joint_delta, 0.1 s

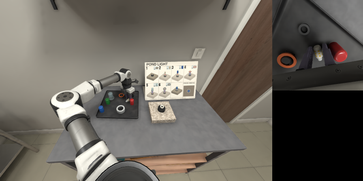R joints -38 98 97 88 76 84 7, 785 -72 21, -8 -6 -100, -82 -56 10, 26. Torso joints 606. Base. Head -12 40. Camera 253 -18 557, 75 -16 -64, -21 -98 0

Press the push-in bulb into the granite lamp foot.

R500500500500500500500491 B500500500 E501500
